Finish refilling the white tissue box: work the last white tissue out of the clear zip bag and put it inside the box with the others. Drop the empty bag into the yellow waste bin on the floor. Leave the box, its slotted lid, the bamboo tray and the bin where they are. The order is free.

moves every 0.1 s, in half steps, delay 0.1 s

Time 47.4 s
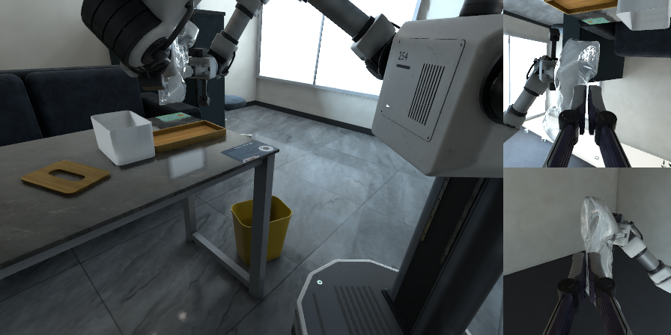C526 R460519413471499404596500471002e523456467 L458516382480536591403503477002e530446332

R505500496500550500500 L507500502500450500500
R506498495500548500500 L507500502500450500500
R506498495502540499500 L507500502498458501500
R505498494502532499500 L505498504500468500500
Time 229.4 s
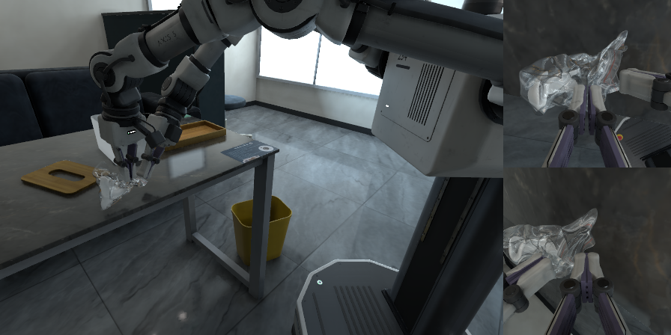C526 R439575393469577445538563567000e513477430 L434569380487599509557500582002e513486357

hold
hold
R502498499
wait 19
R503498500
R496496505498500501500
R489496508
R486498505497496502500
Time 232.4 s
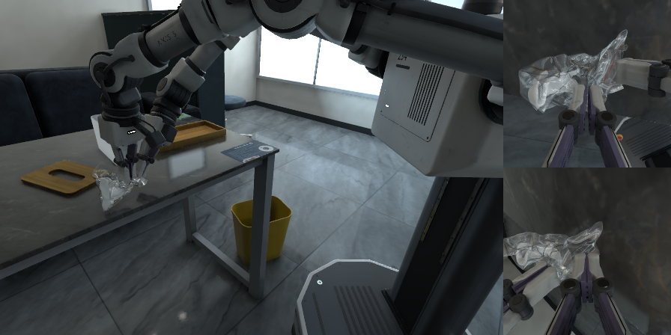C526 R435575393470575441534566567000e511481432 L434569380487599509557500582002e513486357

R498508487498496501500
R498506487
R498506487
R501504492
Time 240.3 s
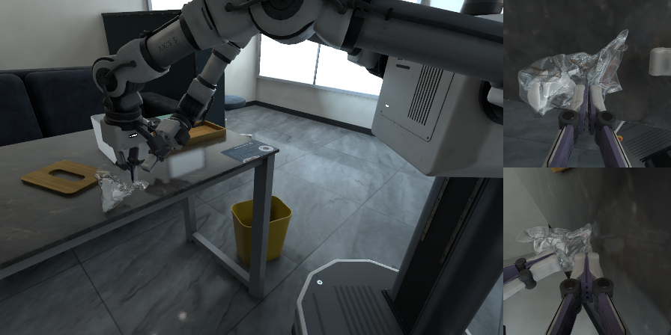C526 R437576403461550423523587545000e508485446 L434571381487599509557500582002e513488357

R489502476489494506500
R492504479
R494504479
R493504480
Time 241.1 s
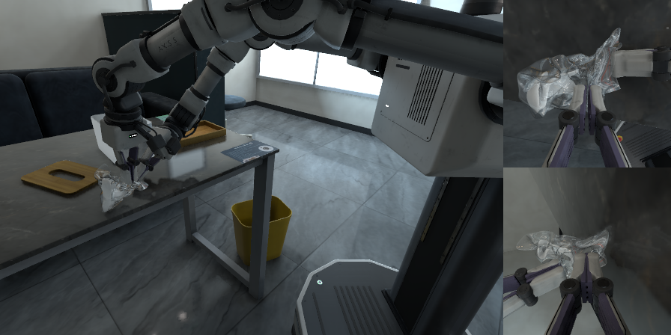C526 R433578394463544418519590540000e506494443 L434571381487599509557500582002e513488357

R495502484
R499502488
hold
R503498498
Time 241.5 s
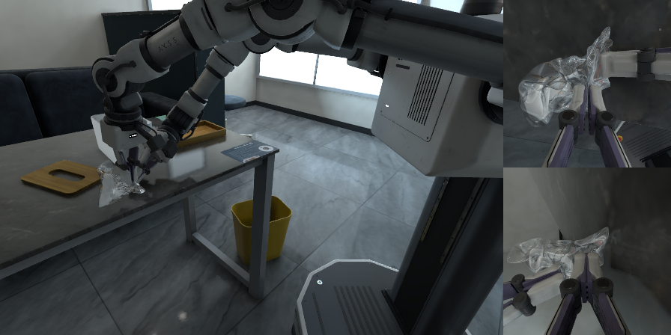C526 R432579392462544418519590540000e506497441 L434571381487599509557500582002e513488357

hold
hold
hold
hold
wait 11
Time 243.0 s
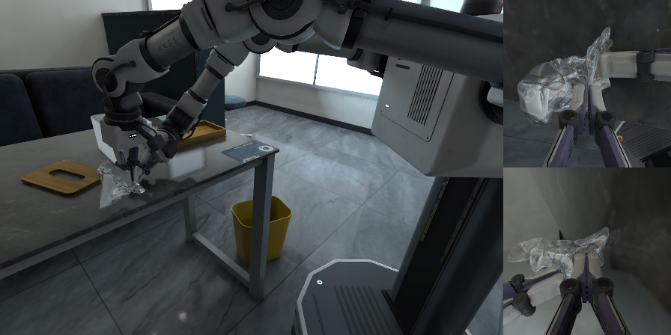C526 R432579392462544418519590540000e506497441 L434571381487599509557500582002e513488357

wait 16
R503500500
R503502500
R503504500
R502504499 L502496499
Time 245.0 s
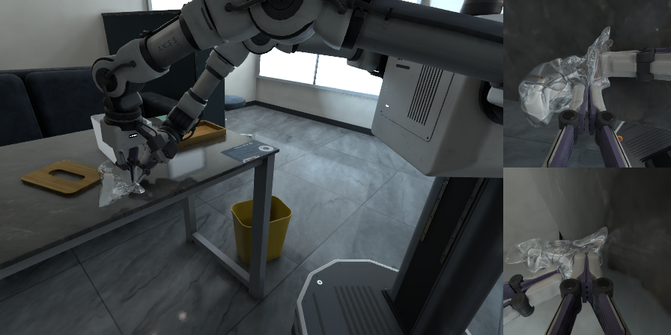C526 R432579392462544418519590540000e506497441 L434571381487599509557500582002e513488357

L500490500
L500484503
L499480506
L499480506
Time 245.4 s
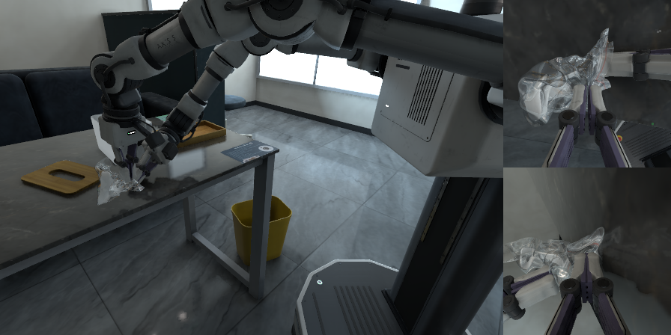C526 R431580392462544418519590540000e506498441 L434569382487599509557500583002e513488357

L499480508
L500484510
L501488514
L502490516
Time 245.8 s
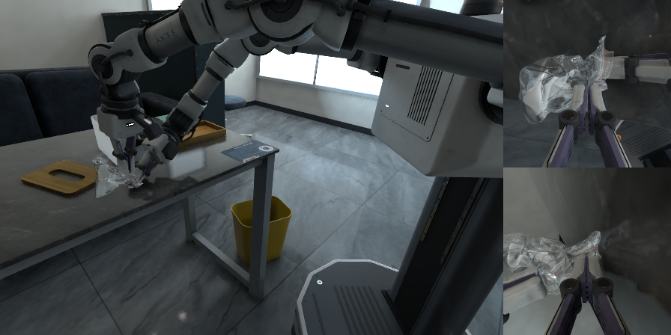C526 R431580392462544418519590540000e506498441 L433566384487599509557500582002e513489358

L502488519
L503488518
hold
hold
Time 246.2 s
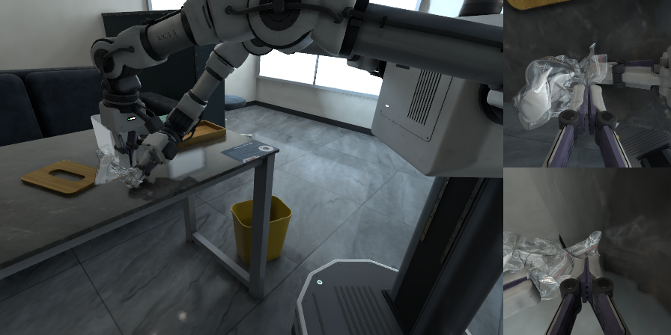C526 R431580392462544418519590540000e506498441 L432564388487599508557500582002e513491360

hold
hold
hold
hold
hold
L504498499
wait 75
R504494499 L504494499
R504484499e498496501 L504482499e496498498
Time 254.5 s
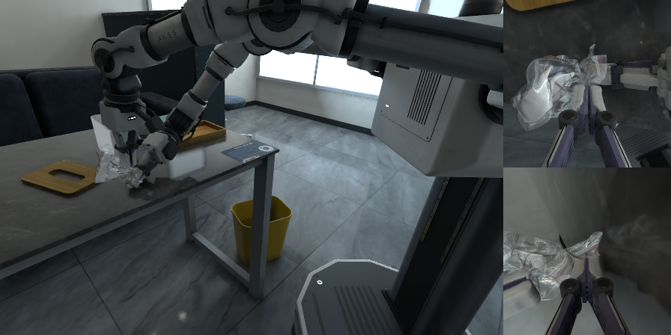C526 R431580392462544418519590540000e506498441 L432564388487599509557500582002e513491360

R502468499e498480501 L506466498e496482498
R502452499e498468501 L505452496e498468497
R504442499e500456500 L506442498e498464497
R504442499e500456500 L503442498e498464497
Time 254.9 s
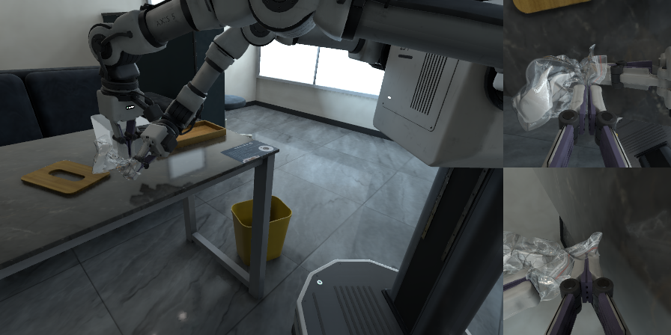C526 R431573392462544418519590540000e506492441 L432557388487599509557500582002e513486360

R503448498e498460501 L504446499e496466498
R502450499e498464501 L504450499e496466498
R502450499e498462501 L504450499e496464498
R503448500e498462501 L506448498e496464498
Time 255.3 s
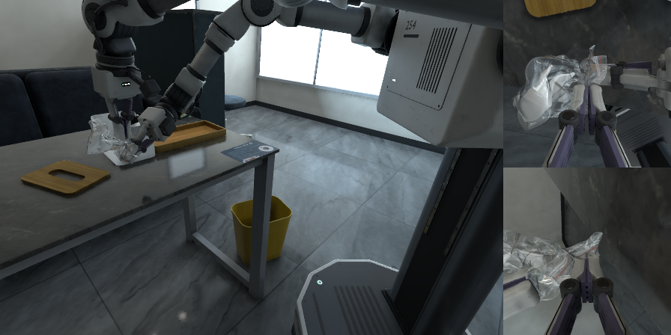C526 R431561392462544418519590540000e506479441 L432545388487599509557500582002e513473360

R504450499e498462501 L506448498e496466498
R504450499e498462501 L505448496e496466498
R503456498e498470501 L505456496e495472496
R502468499e497482502 L505470496e495480496
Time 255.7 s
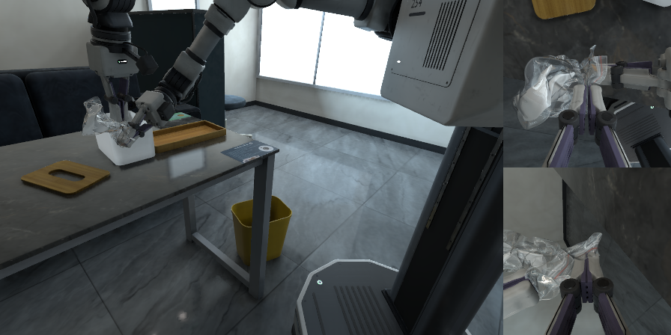C526 R432552392462544418518590540000e506469441 L432536388487599509557500582002e513463360

L504486499
hold
hold
hold
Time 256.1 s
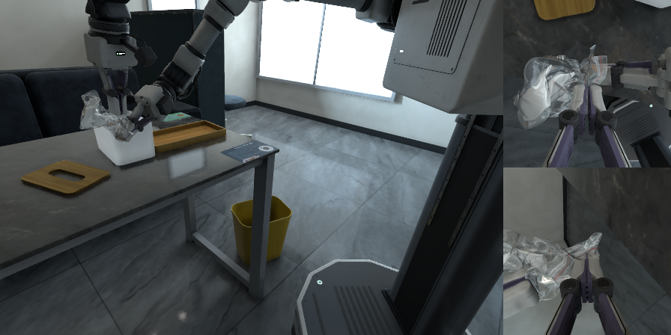C526 R431550392462544418519590540000e506468441 L432534388487599509557500582002e513462360

hold
hold
hold
R511488514
R517482530 L506498495
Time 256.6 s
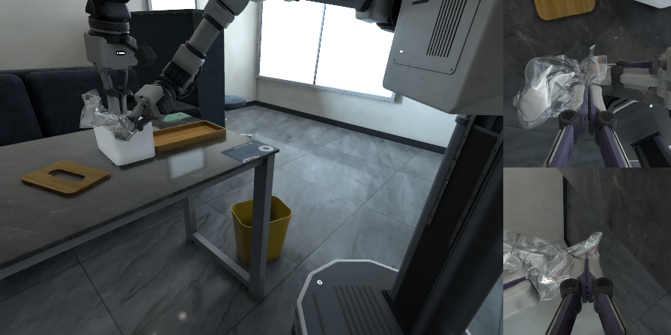C526 R432550392462544418519590540000e506467441 L432534388487599509557500582002e513461360

R518478531496496501500 L519496486
R516482525492492503500 L531496474
R517486522485488504500 L536496468
R517488520481484504500 L536496465
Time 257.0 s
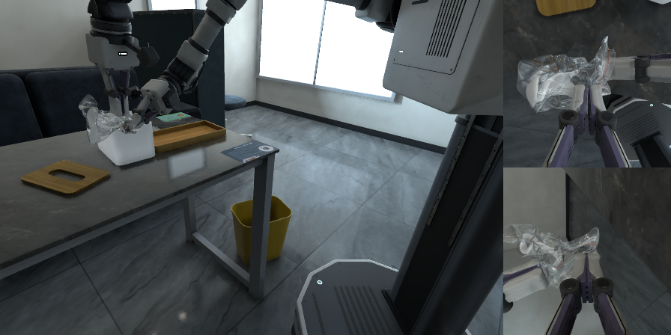C526 R434547397464541417517591538000e506464445 L435534386486599509557500582002e515455360

R517488522476480505500 L536496465
R518488521478480507500 L535496466
R518490521475480506500 L535496466
R518490517475480506500 L533496468
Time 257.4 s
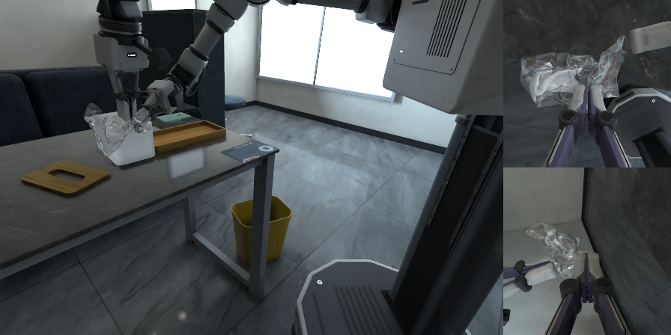C526 R437545402473528408510596526000e505470452 L441534379486599509557500582002e518444359

R516492515475480506500 L524498479
R514492515478480507500
R515492516475480506500
R515492514476482505500 L502498499
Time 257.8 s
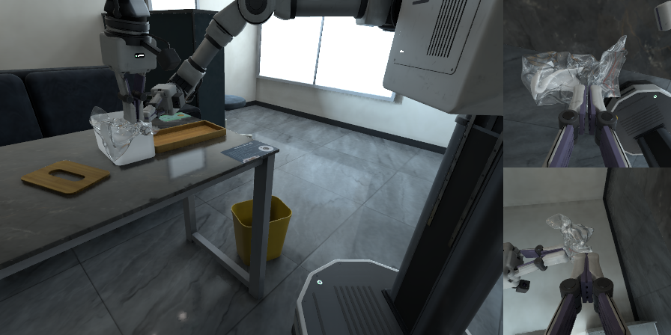C526 R440543406487509401502600509000e505485457 L445534375487599509557500582002e520440358

R513494508484488505500
hold
hold
hold
